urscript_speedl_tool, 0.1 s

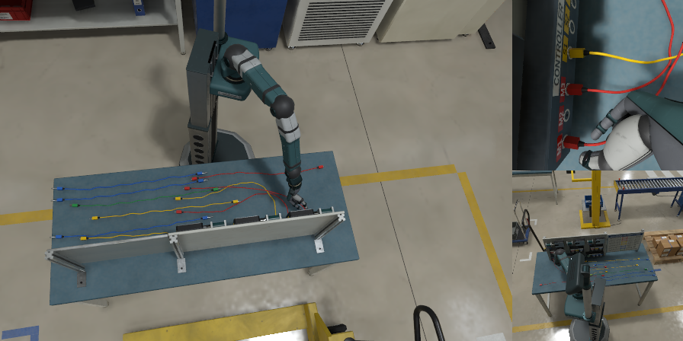R 441 1813 539, 71 42 -57, -47 88 6, 10, tips 15 29 125, 15 65 126, 6 43 74. Base. Camera 2802, 10 92 37, 99 -11 0

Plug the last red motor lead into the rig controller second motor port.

speedl(in_tool([-0.120, -0.022, -0.037, 0.28, -0.43, -0.76]), a=5)
rq_move(231)
set_thumb([0.000, 0.000, 0.000])
set_index([0.000, 0.000, 0.000])
set_middle([0.000, 0.000, 0.000])
set_base([0.000, 0.000, 0.00])
